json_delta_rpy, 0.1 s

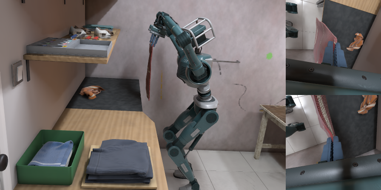R 379 -115 1258, 30 8 -95, 95 0 30, 3. L 380 117 1260, 30 7 -95, 95 -1 30, 5. Base. Camera 532 2085 1516, -5 -95 -31, -100 3 6

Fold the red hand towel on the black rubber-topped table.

{"right": {"grip": 0.00}, "left": {"grip": 0.06}}
